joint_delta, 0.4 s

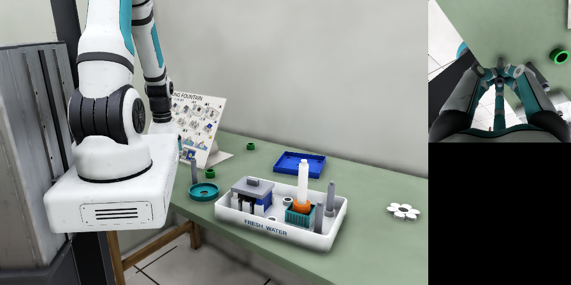R joints -84 20 131 0 29 117, 101 385 88, 0 0 -100, 83 -55 0, 13, tips 0 -13 145, 13 -4 145, 8 12 146, -9 12 146, -13 -4 146. Torso joints 689. Base. Camera 256 -591 506, 0 94 -34, 100 -2 -4

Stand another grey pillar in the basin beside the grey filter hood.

R515398508500594485507t500525482i467511472m480471471r522470470l535512469 B500500500
